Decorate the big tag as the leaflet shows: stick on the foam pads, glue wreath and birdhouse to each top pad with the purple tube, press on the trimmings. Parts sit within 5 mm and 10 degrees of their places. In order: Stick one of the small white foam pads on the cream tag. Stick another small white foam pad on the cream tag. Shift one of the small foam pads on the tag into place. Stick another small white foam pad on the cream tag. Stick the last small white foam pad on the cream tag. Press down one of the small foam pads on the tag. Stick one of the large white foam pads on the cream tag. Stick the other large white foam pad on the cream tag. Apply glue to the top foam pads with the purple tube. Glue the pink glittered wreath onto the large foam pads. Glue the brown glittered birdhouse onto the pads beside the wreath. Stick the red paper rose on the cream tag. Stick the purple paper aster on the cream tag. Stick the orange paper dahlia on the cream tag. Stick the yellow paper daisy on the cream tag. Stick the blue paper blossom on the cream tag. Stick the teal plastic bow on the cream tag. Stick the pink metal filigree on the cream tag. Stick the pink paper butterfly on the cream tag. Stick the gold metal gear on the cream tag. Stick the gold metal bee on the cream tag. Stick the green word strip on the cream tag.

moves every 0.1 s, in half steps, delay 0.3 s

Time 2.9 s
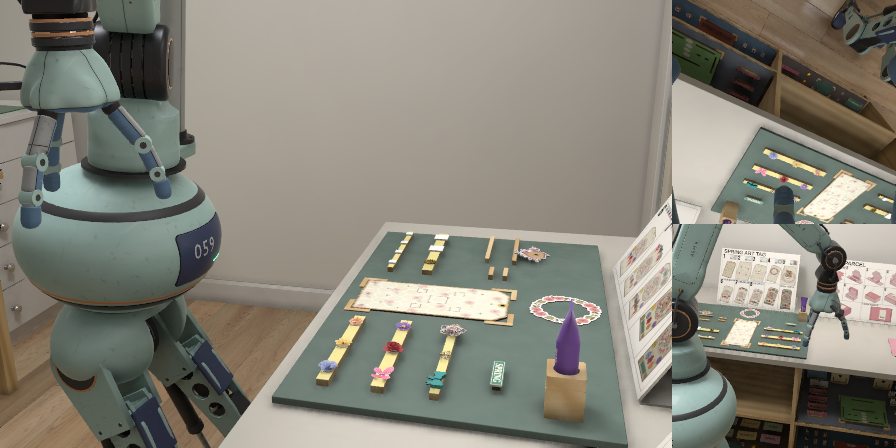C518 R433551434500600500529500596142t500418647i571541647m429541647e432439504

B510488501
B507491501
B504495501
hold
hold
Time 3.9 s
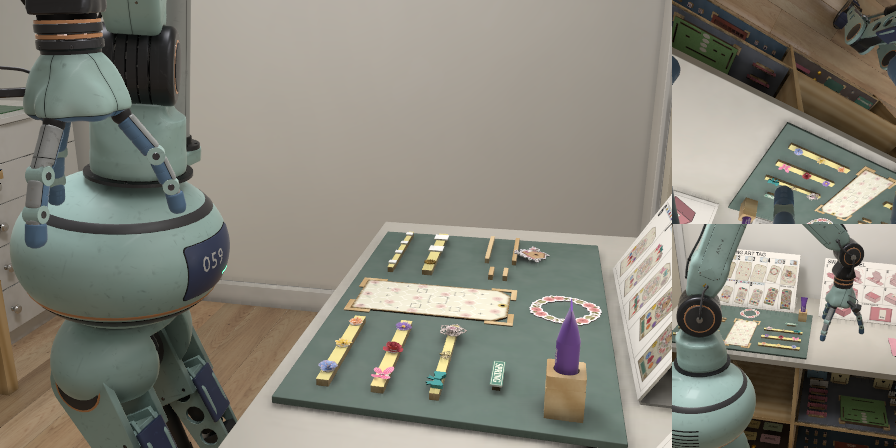C518 R438551422500600500528500596142t500418647i571541647m429541647e436439494

hold
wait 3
R513502505t500502500i498499500m502499500
R527506513t500512500i490494500m510494500
R549514525i490494500m510494500
R568520539t500510499i491495499m509495499
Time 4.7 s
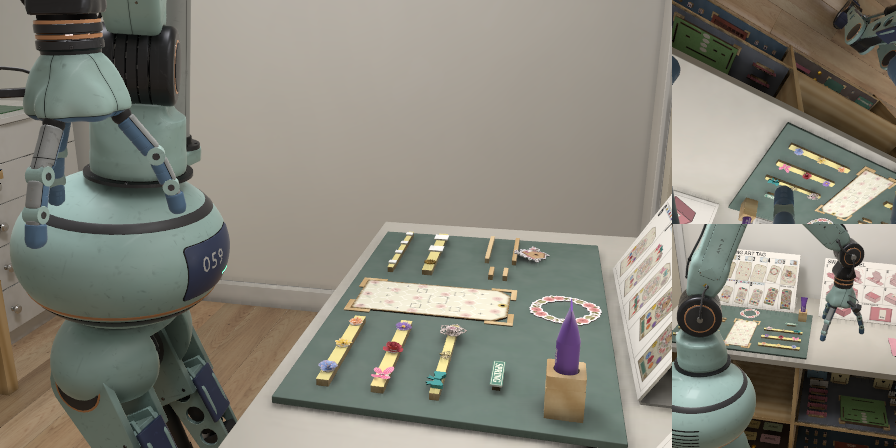C518 R440551423500600500528500596142t500420647i569540647m431540647e436439494

R579526550t500507499i491495499m509495499
R582530558t500505500i490495500m510495500
R581534562t500505500i489494500m511494500
R579536565500500498500t500506500i489494500m511494500
R577538569t500508500i490494500m510494500
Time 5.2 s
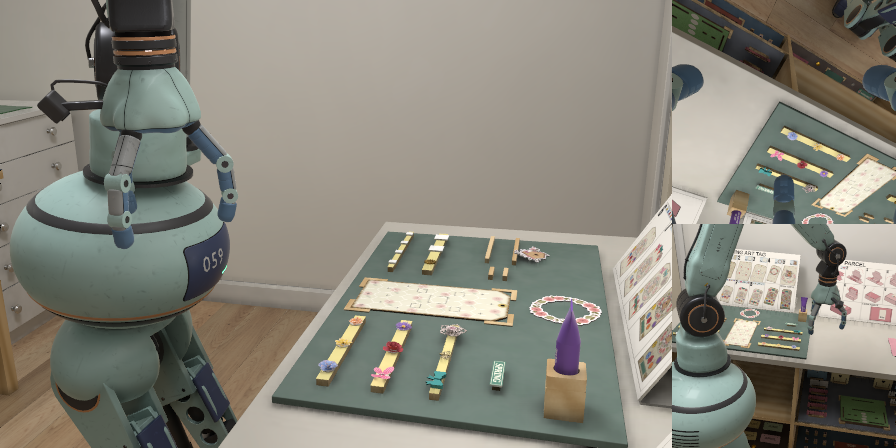C518 R457557434499600500528500596111t500435646i554531646m446531646e442438498

R573538571t500509500i490494498m510494498
R569538571t500509500i490494494m510494494
R568540574t500509500i490494491m510494491
R568540576t500508500i488493488m512493488
R564540576t500512495i490494492m510494492
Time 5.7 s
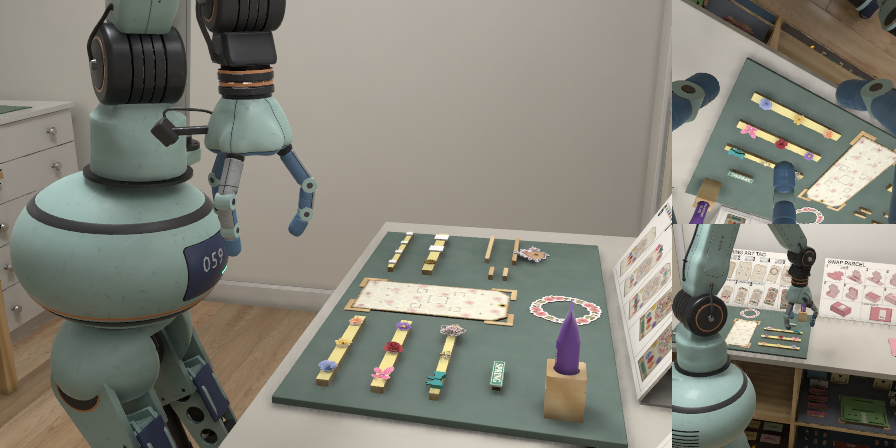C518 R480569454499600499528501596074t500448646i536521643m464521643e449439502

R562542580t500512491i491494495m509494495
R560542580t500512489i492495499m508495499
R556542583t500512491i495497500m505497500
R555542585t500509495i495498500m505498500
R551542587t500507498i497498500m503498500
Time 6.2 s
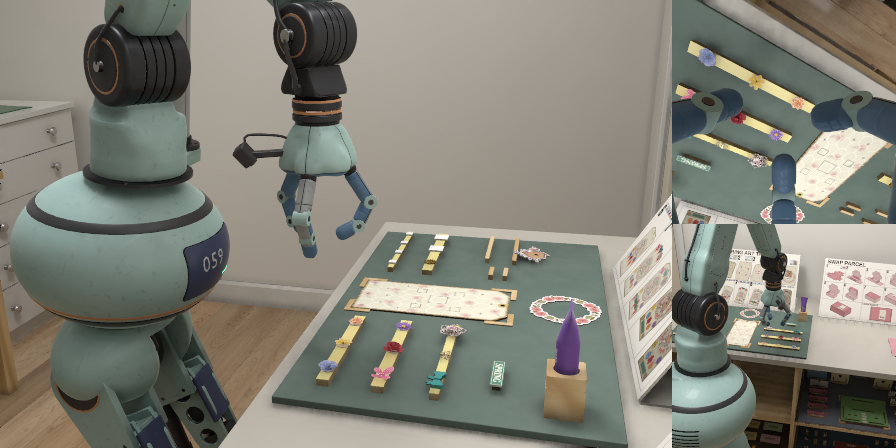C518 R497580476499600499528501596038t500466636i521512633m479512633e461442504

R547540588t500505500
R540536582t500504500
R534534577t500503499i499500499m501500499
R522526556t500505498i495498497m505498497
R514516535t500503500i499500500m501500500
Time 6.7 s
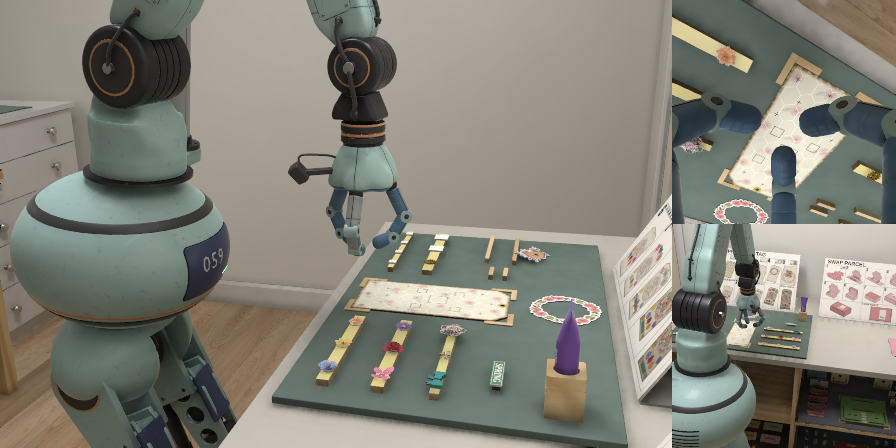C518 R509590497499600499528501596026t500476633i517510633m483510633e474448511

R506506516t500503499i495497498m505497498
Rt500501500i502501501m498501501
hold
R500500500t500500501
R500500502
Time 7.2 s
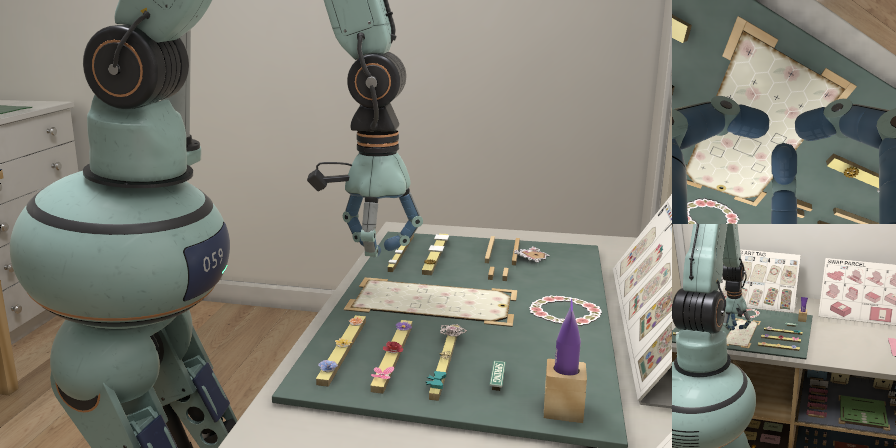C518 R512593505500600500528500596019t500481632i514508631m486509631e479451514

R503500512
R506502523502500500500
R513504545
R517506567
R520512582
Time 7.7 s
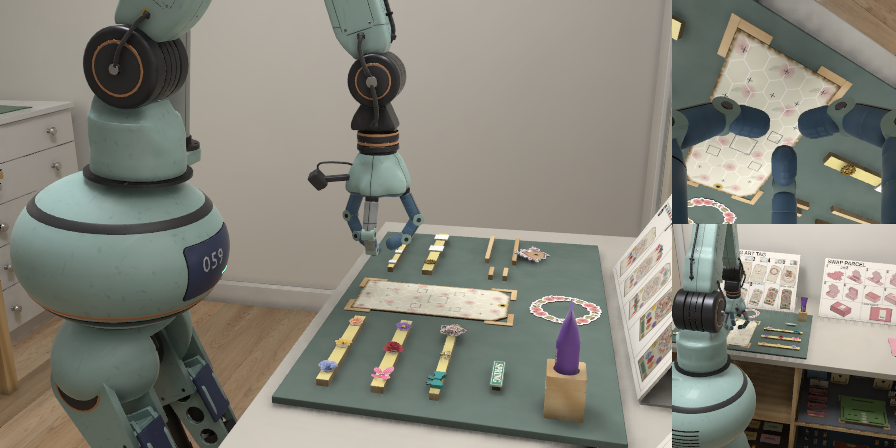C518 R513594509500600500528500596022t500481633i517510632m483510632e479451515

R521520590
R518530583502498498500
R515536567
R510534541
R504526520
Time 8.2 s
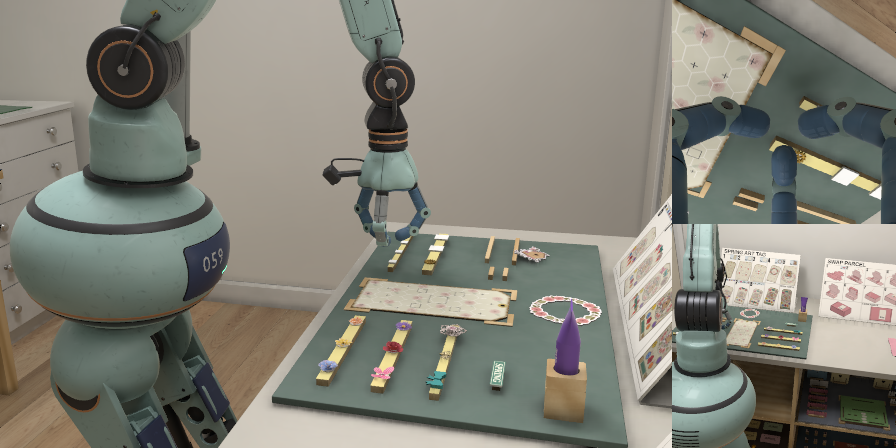C518 R518598529500600500527500596022t500481633i517510632m483510632e486454527

R500514504
R500504500500500500500
hold
hold
hold
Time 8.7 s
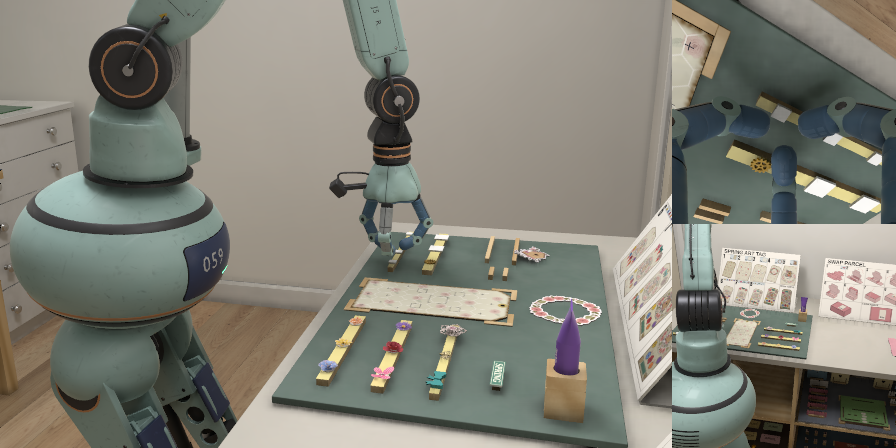C518 R519604534500600500527499596022t500481633i517510632m483510632e490459530

R500504500
R500508498
R500510498
R500510498
R498510500
R498510500
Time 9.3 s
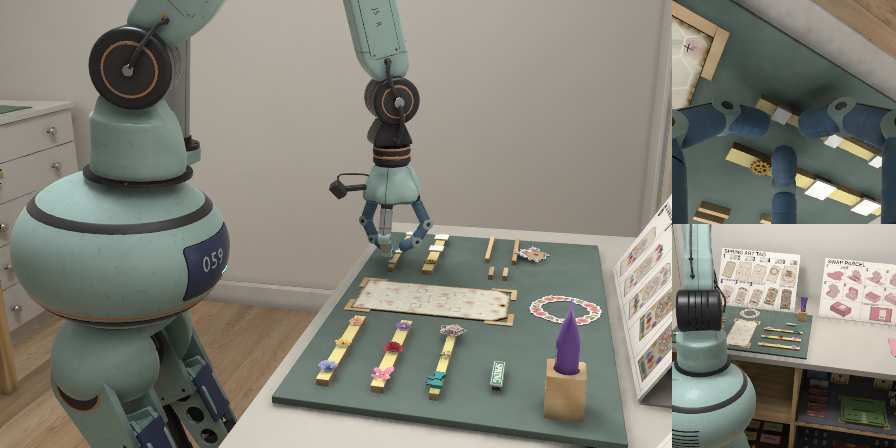C518 R519605534500600500527500596022t500481633i517510632m483510632e491460530

R500510500
R500510500
R500506500
R500504500
hold
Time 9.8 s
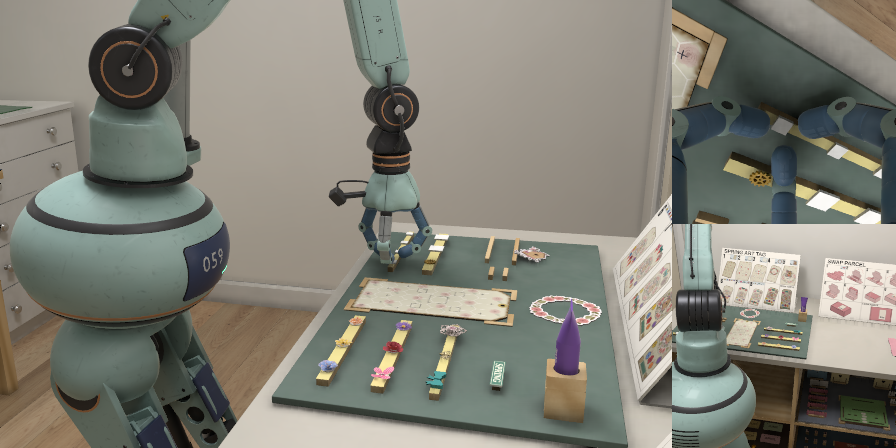C518 R519608534500600500527500596022t500481633i517510632m483510632e493462530

R500502500500500502500
R500502500
R500504500
hold
R500502500
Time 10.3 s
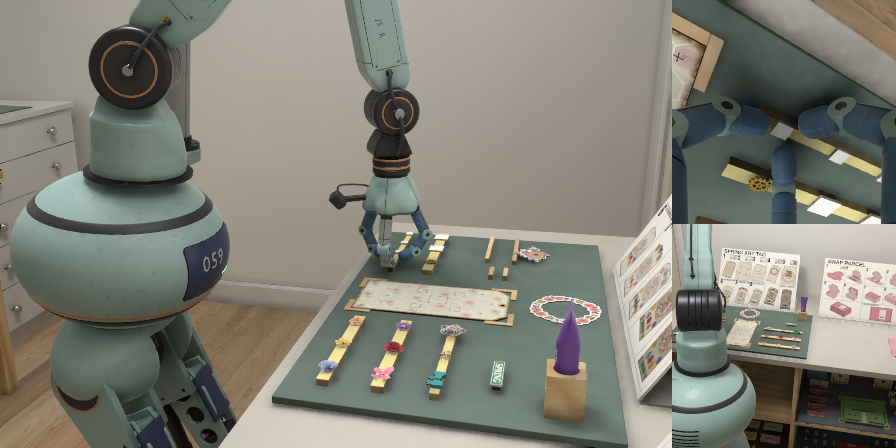C518 R519609534499600500527500596022t500481633i517510632m483510632e494463530

R500504500
hold
R500500500
Rt500499501
hold
hold
